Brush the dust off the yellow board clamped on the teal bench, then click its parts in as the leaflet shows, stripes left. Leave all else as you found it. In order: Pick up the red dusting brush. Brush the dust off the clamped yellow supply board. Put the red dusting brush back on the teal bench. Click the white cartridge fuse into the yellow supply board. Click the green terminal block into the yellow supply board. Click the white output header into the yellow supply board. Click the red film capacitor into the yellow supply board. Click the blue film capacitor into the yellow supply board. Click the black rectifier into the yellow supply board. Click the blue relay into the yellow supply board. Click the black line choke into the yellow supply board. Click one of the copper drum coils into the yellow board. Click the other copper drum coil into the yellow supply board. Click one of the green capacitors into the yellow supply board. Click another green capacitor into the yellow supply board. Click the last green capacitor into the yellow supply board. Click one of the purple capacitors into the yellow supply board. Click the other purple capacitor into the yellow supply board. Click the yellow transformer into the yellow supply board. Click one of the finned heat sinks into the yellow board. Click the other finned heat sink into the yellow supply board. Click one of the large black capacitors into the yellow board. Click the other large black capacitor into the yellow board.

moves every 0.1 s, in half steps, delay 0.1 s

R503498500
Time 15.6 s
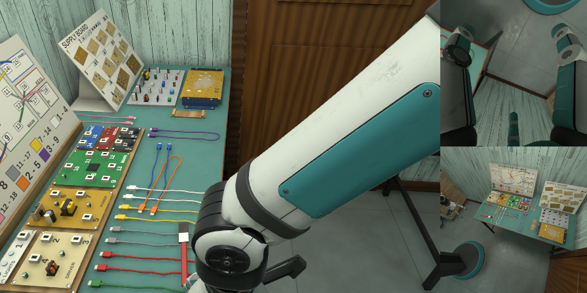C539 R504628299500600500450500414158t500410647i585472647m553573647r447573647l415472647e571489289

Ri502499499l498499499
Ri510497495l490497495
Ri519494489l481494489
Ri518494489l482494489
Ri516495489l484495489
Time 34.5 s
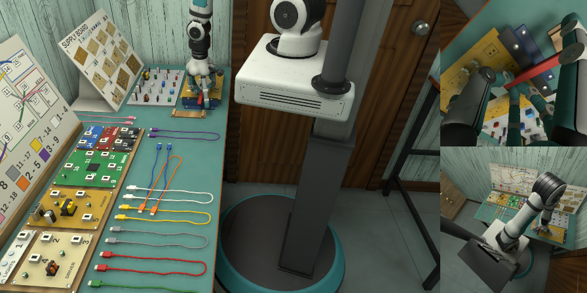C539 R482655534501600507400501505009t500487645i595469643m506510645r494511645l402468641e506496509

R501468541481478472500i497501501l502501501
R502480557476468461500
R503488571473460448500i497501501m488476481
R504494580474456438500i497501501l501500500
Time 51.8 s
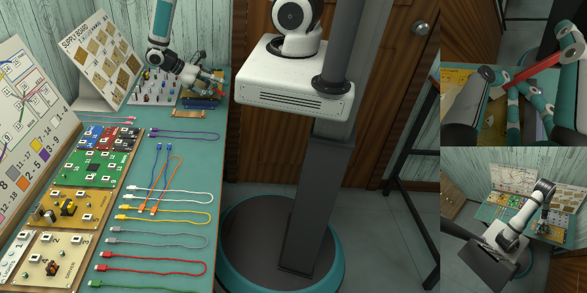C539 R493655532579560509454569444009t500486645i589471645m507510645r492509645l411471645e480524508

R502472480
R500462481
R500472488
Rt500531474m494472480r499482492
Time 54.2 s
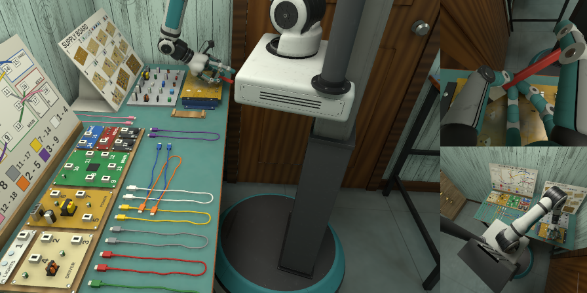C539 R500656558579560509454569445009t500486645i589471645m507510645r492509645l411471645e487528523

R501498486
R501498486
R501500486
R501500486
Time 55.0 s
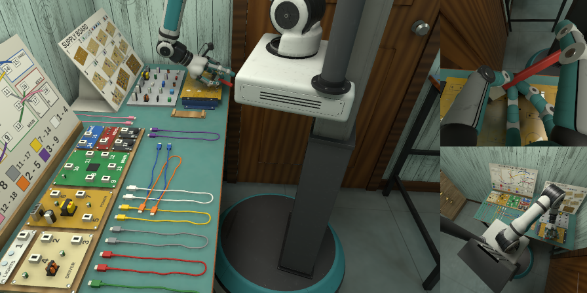C539 R500656552579560509454569445009t500486645i589471645m506510645r492509645l411471645e486526520

R503498486
R503500486
R501500486
R501500486m497469479r502485492
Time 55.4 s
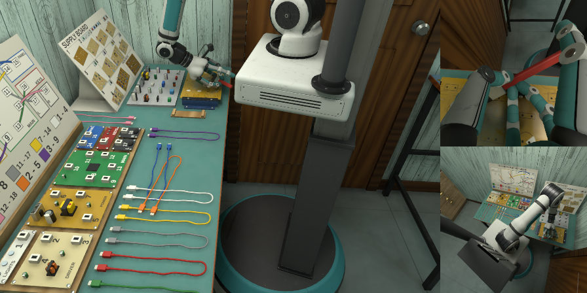C539 R500656549579560509454569445009t500486645i589471645m506510645r491508646l411471645e485526519

R501500486
R501500486
R501500483
R503500482
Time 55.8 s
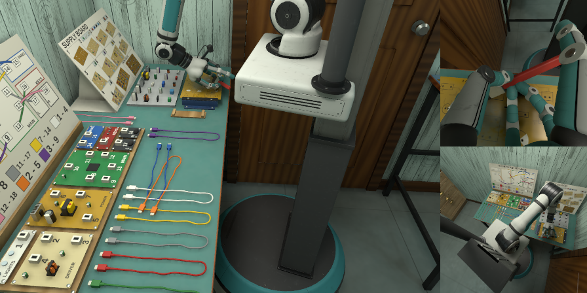C539 R499656546579560509454569445009t500486645i589471645m505510645r491508645l411471645e484525517

R502500485m498469479r504486492
R502500487
R501500486
R501500486
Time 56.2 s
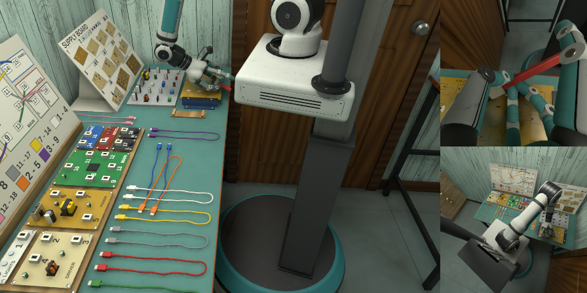C539 R499656543579560509454569445009t500486645i589471645m506510645r492508645l411471645e484525516

R501500486
R502500487
R502500485
R502500485
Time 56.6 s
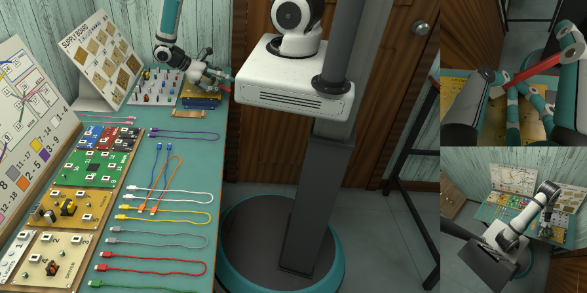C539 R499656540579560509454569445009t500486645i589471645m506510645r492508645l411471645e483524514

R502502485
R502502485r505485492
R502500485
R501498486
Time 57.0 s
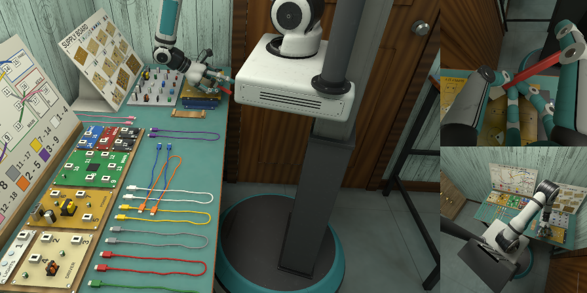C539 R499656537579560509454569445009t500486645i589471645m506510645r492509646l411471645e482524512

R501500486
R501500486
R501500486
R502500487
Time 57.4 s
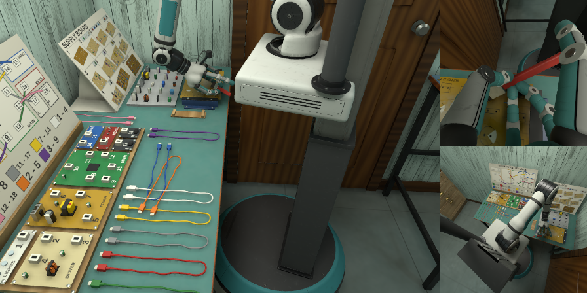C539 R499656534579560509454569445009t500486645i589471645m506510645r492508646l411471645e482523511

R502500485
R500494481t499532474m499469478r506486490
R498484478
R498470478
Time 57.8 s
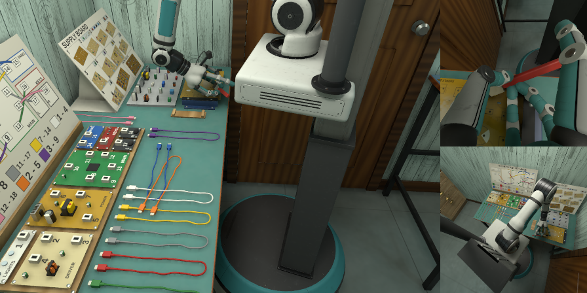C539 R499654531580560509454570445009t500486645i589471645m506509644r492509646l411471645e481522508

R498460480
R502472487m495471480r502483491
hold
R501498502m492473480r499482492
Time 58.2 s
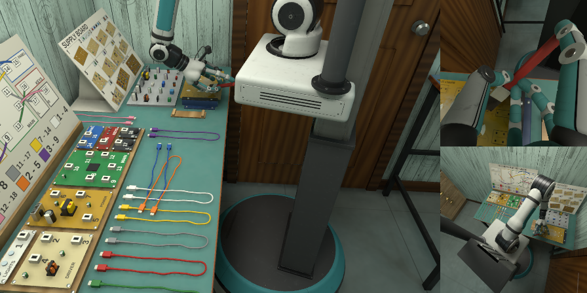C539 R498649527579560509454569444010t500486645i589471645m511507645r497511645l411471645e483517506

hold
hold
Rr498481491
R498490501
R492474502
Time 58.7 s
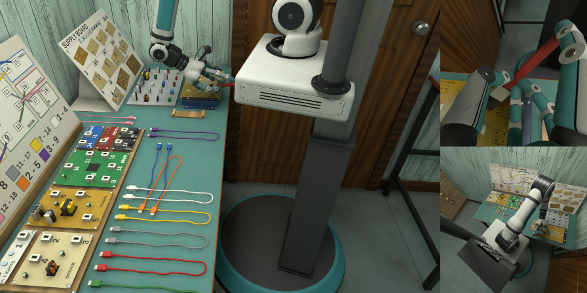C539 R498649528580560509454569444010t500486645i589471645m511508645r497511645l411471645e483516506

R470470509
R438480514t501531475m491473480r497480491
R419490509
R422496491t501531475m490474480
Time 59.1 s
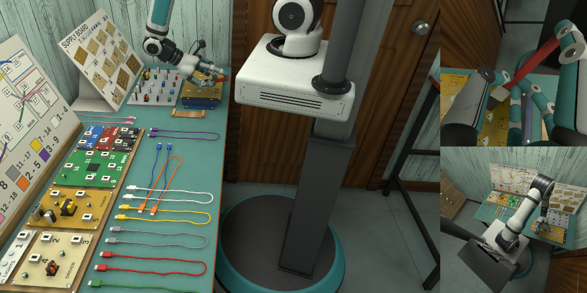C539 R488644530579560509454569444010t500486645i589471645m511507645r497511645l411471645e482517504

R436498468t501531475
R453498449t502531475r496480491
R479496434t502531474r496480490
R510498419t502531475
